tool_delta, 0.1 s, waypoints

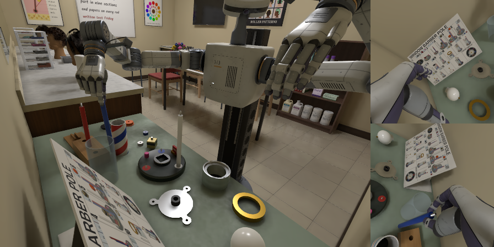R -260 214 585, 0 100 0, 16 0 -99, 2, tips 18 35 124, 19 59 125, 7 45 62, -10 43 55, -22 42 51. L 206 87 367, 0 100 0, 80 0 60, 96, tips 15 12 123, 21 -106 124, 4 -106 125, -13 -107 122, -28 -104 102. Base. Camera 470, 2 44 90, 100 -5 0

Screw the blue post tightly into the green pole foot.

R590504490500500500498t503525489i502475489m500499501r500500500l500500500 L501501499 B500500500
